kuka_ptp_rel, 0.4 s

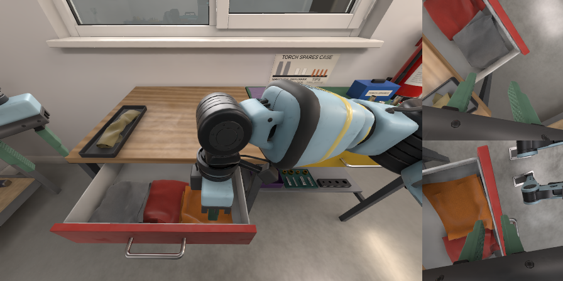R joints 130 17 -84 113 103 -92 7, 387 -5 822, -13 5 -99, -99 1 13, 26. L joints 124 68 -61 112 103 -112 87, 456 355 910, 0 -8 -100, -64 76 -6, 50. Torso joints 240. Base. Head 0 42. Camera 247 0 1146, 74 0 -67, 0 -100 0

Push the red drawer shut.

R: PTP_REL {A1 0.73, A2 -12.26, A3 -2.62, A4 -2.66, A5 -3.37, A6 2.11, A7 9.58}
L: PTP_REL {A1 -0.45, A2 0.12, A3 -0.22, A4 0.11, A5 -0.30, A6 0.43, A7 -0.17}
SET_torso({t1 2.5})
